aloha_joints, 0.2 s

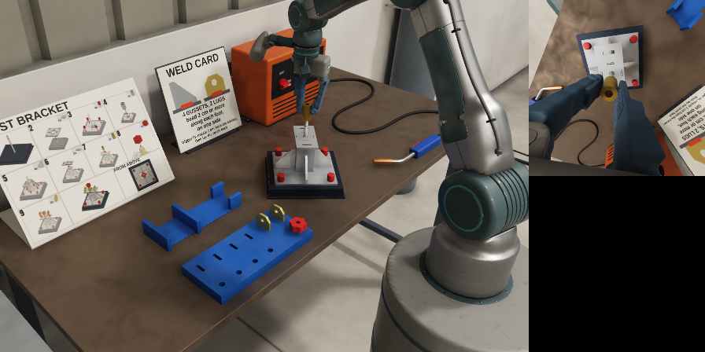R joints 0 30 90 0 59 52, 616 2 1037, 0 0 -100, 78 62 0, 23. Torso joints 187. Base. Camera -409 708 1640, 72 -42 -55, -49 -87 1
[-0.004, 0.530, 1.574, -0.002, 1.034, 0.907, 0.25, 0.187, 0.000, 0.000, 0.000]

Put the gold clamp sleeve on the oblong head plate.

[-0.004, 0.547, 1.592, -0.002, 0.999, 0.907, 0.00, 0.187, 0.000, 0.000, 0.000]
